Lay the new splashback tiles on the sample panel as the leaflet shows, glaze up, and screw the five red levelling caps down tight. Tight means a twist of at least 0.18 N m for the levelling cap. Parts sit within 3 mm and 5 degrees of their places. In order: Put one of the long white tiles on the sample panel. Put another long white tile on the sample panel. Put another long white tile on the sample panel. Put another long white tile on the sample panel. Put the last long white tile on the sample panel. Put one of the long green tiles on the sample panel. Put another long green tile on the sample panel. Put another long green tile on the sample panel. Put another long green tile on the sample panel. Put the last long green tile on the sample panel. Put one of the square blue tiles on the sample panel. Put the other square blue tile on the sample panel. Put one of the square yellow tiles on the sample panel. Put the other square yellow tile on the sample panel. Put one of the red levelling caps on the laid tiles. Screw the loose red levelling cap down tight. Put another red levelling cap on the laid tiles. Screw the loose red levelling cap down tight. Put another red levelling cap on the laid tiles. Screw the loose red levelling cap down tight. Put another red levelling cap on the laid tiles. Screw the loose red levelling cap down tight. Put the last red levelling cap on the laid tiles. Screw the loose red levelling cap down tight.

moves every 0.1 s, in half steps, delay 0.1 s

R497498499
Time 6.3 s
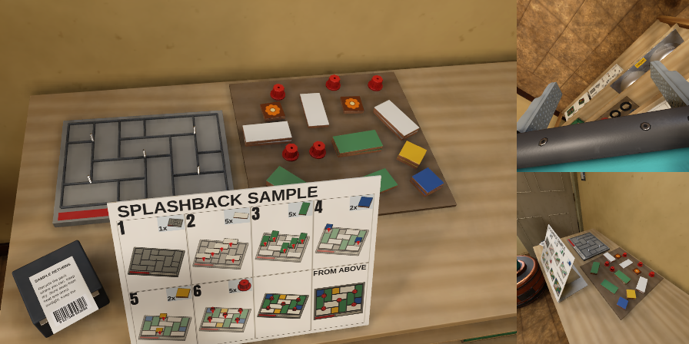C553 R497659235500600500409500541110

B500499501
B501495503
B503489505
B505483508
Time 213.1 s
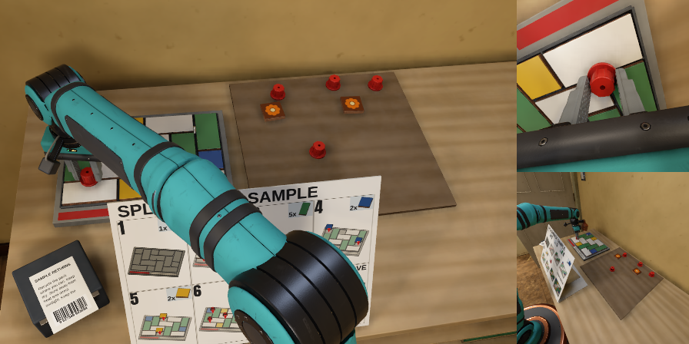C553 R425711399500600500402500481032

R502496499499344502500
R503498499500344500500
R503498500499344502500
R503498500500344500500
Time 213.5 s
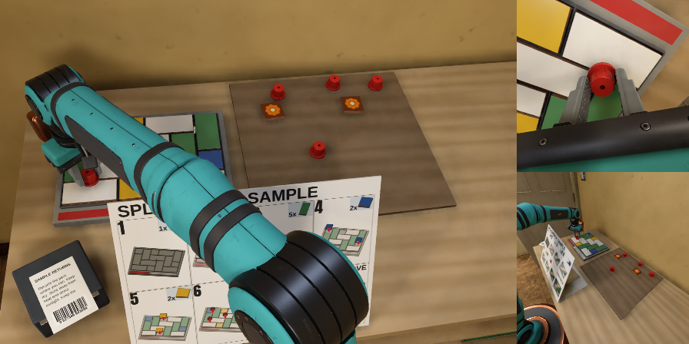C553 R425710399500600500448500415032

R502496499500344500500
R502496500500344502500
R502496498500344502500
R502496498500344500500
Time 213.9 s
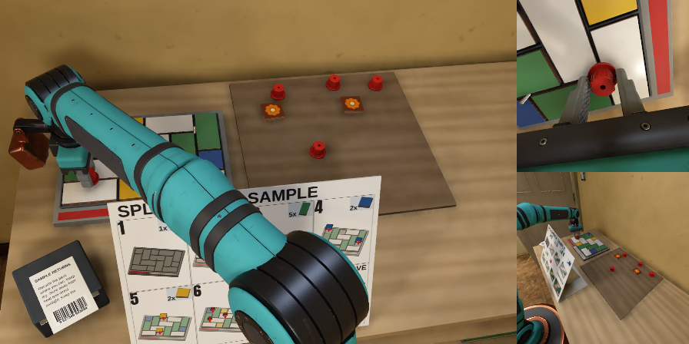C553 R424710399500600500528500404032

R503498499500344500500
R501498498500344500500
R501498499499344499500
R502496499500342500500
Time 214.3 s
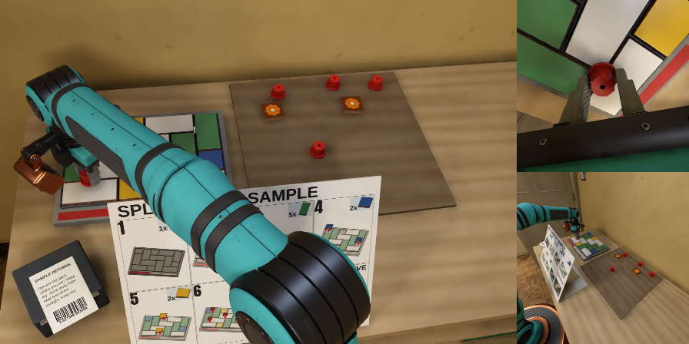C553 R425711399500600500590500457032

R502496499500342500500
R502496500500350500500
R502496498500390500500
R502498499
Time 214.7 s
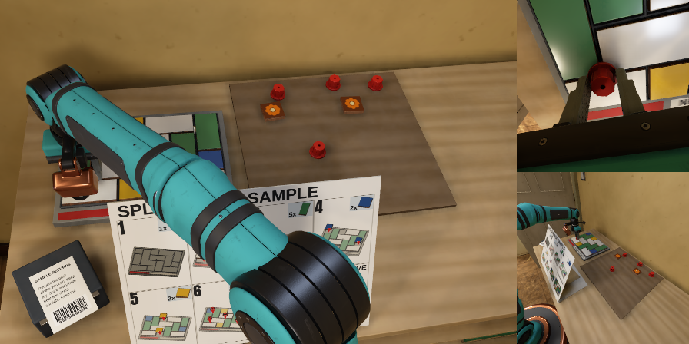C553 R425710399500600500593500537032

hold
R503498499500492500484
hold
hold
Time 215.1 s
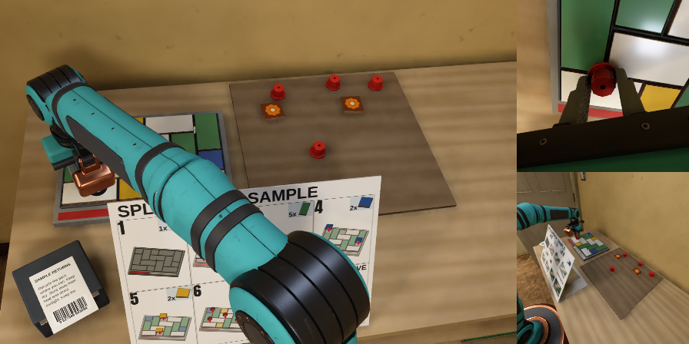C553 R425711399500600500585500553025

hold
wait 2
R503496499500546500500
R503496499500592500500
R503496499500632500500
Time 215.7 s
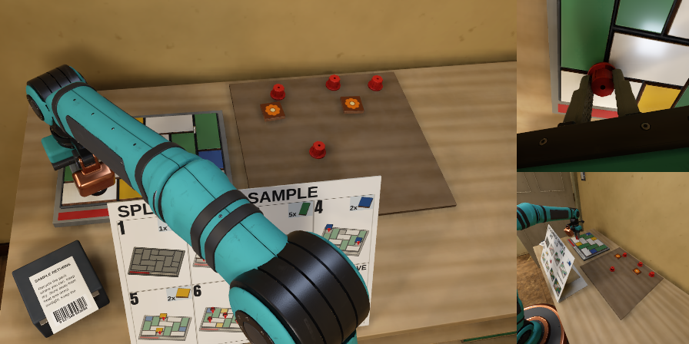C553 R425711399500600500589500545025

R503496499500648500500
R502496498500652500500
R502496498500654500500
R502496500500656500500
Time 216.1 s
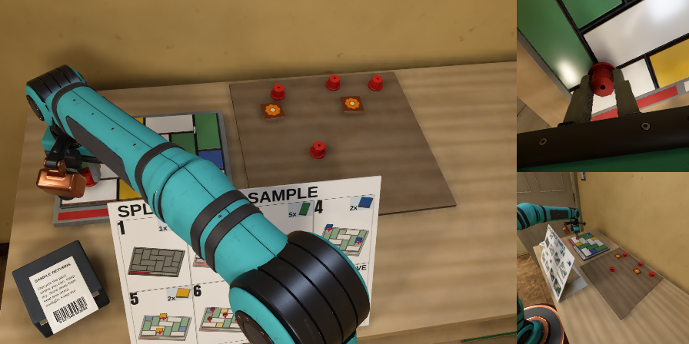C553 R424711399500600500595500470025

R502496499500656500500
R502496499500656500500
R503496500500656500500
R503496499500658500500
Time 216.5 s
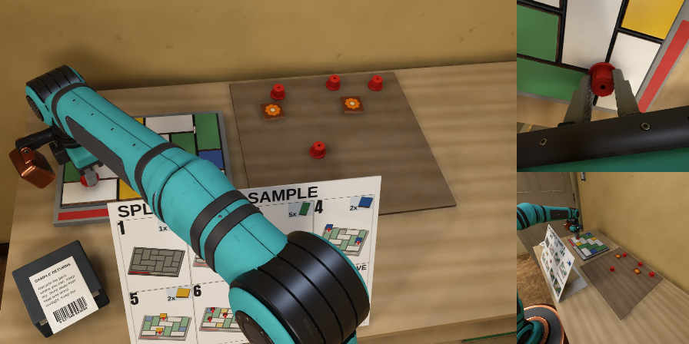C553 R424711399500600500542500409025

R503496499500658500500
R502496498500658500500
R502496498500656500500
R504496499500656500500
